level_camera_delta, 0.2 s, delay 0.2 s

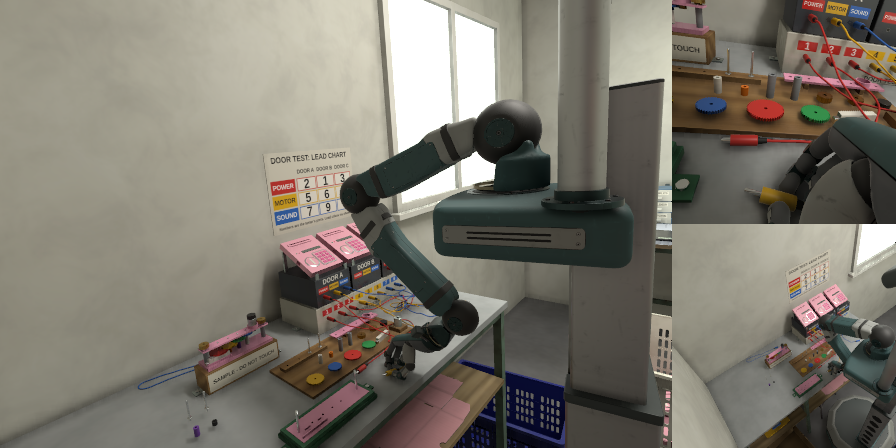R 81 531 801, -49 85 -17, -34 -1 94, 2, tips 18 34 106, 18 58 108, 7 45 64. Camera 527, -2 18 98, 99 10 0

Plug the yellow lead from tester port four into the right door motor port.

R500490500500500500498t501510496i502490496m500500500
